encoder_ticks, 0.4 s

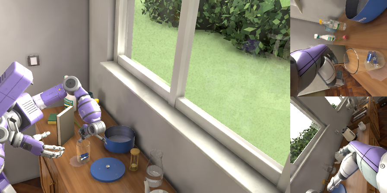R joints 98 42 -36 137 -122 85 -43, 452 -23 431, 30 91 -28, 91 -37 -21, 96, tips 15 -12 123, 21 106 124, 4 106 125, -13 107 122. L joints -25 137 21 100 122 -106 126, 319 357 168, -62 -27 -74, 40 -91 0, 15, tips 17 -26 107, 17 -68 108, 7 -43 74, -10 -40 66. Torso joints 452. Camera 1173 -883 1222, -31 84 -45, 92 38 8
3168,2521,1636,3601,657,3013,1555,96,15,-12,123,21,106,124,4,106,125,-13,107,122,1768,3602,2286,3184,3440,837,3486,15,17,-26,107,17,-68,108,7,-43,74,-10,-40,66,452

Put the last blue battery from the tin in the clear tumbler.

3168,2521,1636,3601,657,3013,1555,96,15,-12,123,21,106,124,4,106,125,-13,107,122,1914,3586,2271,3275,3451,808,3550,15,16,-25,107,17,-68,108,7,-43,74,-10,-40,66,452
